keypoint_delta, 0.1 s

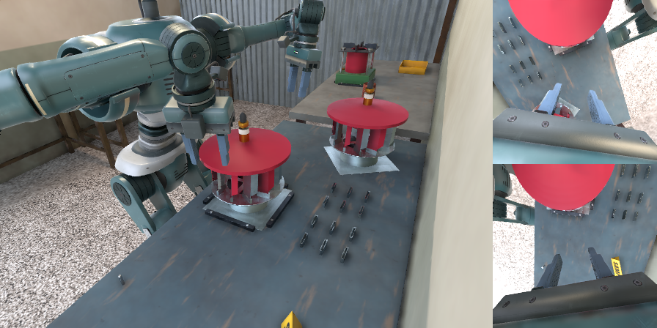R -87 280 488, 4 98 17, 98 0 -19, 50. L 134 279 863, -16 98 -8, -41 0 91, 50. Base. Camera 561, -3 52 85, 100 6 0

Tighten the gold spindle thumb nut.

done
